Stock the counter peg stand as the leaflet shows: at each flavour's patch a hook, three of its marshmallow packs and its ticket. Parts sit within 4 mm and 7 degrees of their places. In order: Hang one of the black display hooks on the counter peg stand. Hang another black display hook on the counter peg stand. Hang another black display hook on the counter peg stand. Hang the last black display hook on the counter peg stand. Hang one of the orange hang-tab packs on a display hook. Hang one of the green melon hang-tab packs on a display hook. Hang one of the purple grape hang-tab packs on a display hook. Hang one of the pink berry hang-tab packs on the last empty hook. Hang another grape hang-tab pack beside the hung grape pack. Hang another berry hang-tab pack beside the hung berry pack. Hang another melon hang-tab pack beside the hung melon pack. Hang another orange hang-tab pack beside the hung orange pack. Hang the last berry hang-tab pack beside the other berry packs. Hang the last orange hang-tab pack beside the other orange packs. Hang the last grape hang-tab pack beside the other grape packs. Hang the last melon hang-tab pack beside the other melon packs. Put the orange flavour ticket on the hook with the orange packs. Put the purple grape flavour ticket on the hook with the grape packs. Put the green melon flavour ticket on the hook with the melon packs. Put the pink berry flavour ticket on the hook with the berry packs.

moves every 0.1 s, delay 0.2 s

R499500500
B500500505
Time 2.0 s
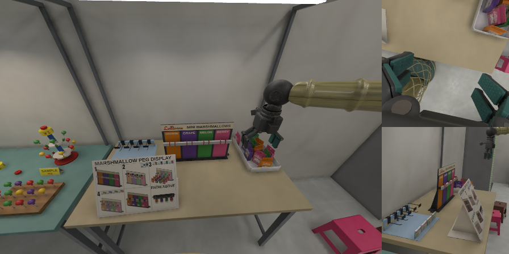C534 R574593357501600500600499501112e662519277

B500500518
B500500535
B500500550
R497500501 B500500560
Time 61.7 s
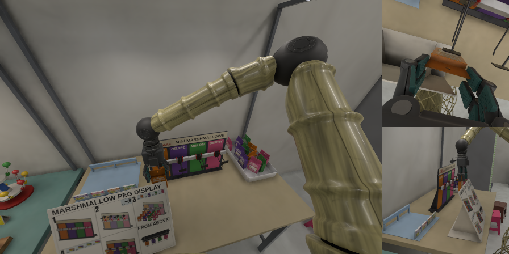C534 R462627340503599488597500525069e566512344

R498529504502500501500e489511508
R498525508502500501500e490510506
R498519510503500501500e491507504
R498513511503500500500e493505503
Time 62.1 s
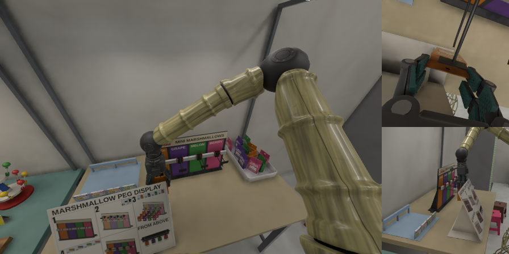C534 R462641341502600491597500525069e562517347

R497507511503500501500e494502501
R496505512504500501500e495500500
R497504513504500501500
R497504513503500501500
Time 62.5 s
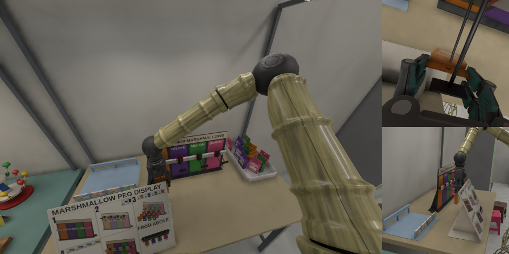C534 R461646345501600495597500525069e559519348

R496503518502500500500
R494501523e498507504
R493500527501500500500e500510505
R494500527e500510505
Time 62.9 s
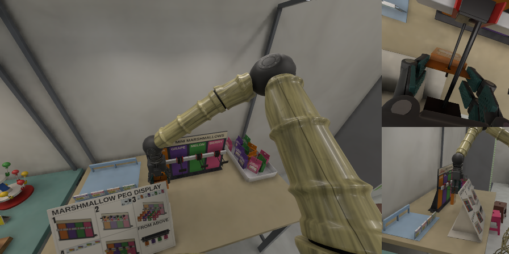C534 R459648353501600498597500525069e558520349

R496501520
R497501513
R498501507
hold
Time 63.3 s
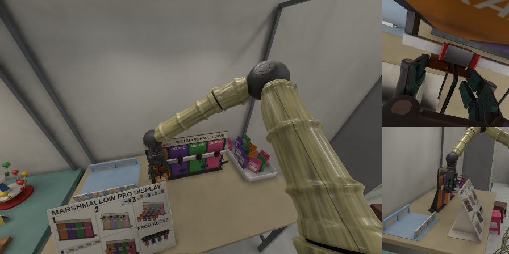C534 R457648363500600499597500525069e557524351

hold
hold
hold
R500500499500500500513
hold
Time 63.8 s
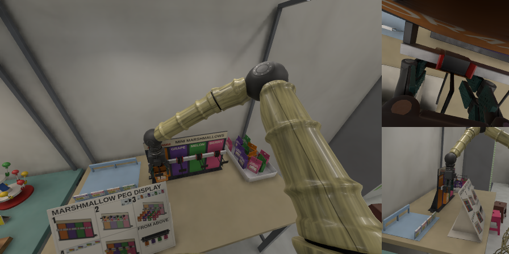C534 R457649364500600499597500525069e557524351

hold
hold
R500498500
R500491498
